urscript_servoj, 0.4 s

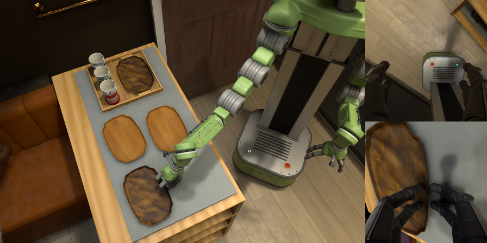R joints 14 48 16 39 142 94 -6, 746 -405 811, 34 -25 -90, -73 53 -43, 12, tips 18 -14 146, 18 15 146, -18 15 146, -18 -15 146. L joints -1 -59 86 89 111 158 -158, 336 194 797, 0 0 -100, 0 -100 0, 126, tips 18 74 147, 18 -74 147, -18 -74 147, -18 74 147. Torso joints 579. Base. Camera 1093 -122 2048, -46 -24 -85, -43 90 -2
servoj([0.2441, 0.8330, 0.2759, 0.6775, 2.4814, 1.6469, -0.1096]) # right
rq_move(230) # right
set_thumb([0.018, -0.014, 0.146]) # right
set_index([0.018, 0.015, 0.146]) # right
set_middle([-0.018, 0.015, 0.146]) # right
set_ring([-0.018, -0.015, 0.146]) # right
servoj([-0.0130, -1.0245, 1.5024, 1.5570, 1.9395, 2.7621, -2.7601]) # left
rq_move(0) # left
set_thumb([0.018, 0.074, 0.147]) # left
set_index([0.018, -0.074, 0.147]) # left
set_middle([-0.018, -0.074, 0.147]) # left
set_ring([-0.018, 0.074, 0.147]) # left
set_torso([0.579])
set_base([0.000, 0.000, 0.0000])

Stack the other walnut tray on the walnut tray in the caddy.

servoj([0.2442, 0.8334, 0.2730, 0.6766, 2.4830, 1.6413, -0.1072]) # right
rq_move(255) # right
set_thumb([0.018, -0.006, 0.146]) # right
set_index([0.018, 0.008, 0.146]) # right
set_middle([-0.018, 0.008, 0.146]) # right
set_ring([-0.018, -0.009, 0.146]) # right
servoj([-0.0133, -1.0249, 1.5037, 1.5564, 1.9389, 2.7626, -2.7604]) # left
set_base([0.000, 0.000, 0.0001])
